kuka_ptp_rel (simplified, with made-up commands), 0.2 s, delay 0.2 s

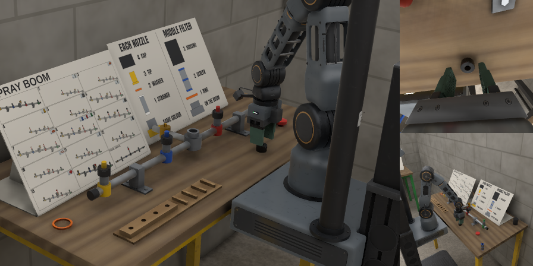R joints 28 4 144 0 32 -28, 292 -127 44, -1 0 -100, 0 -100 0, 48. Torso joints 465. Base. Camera -529 1365 798, 52 -75 -41, -81 -59 5

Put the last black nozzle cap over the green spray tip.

PTP_REL {A1 0.08, A2 2.97, A3 0.32, A4 -0.06, A5 -3.31, A6 -0.02}
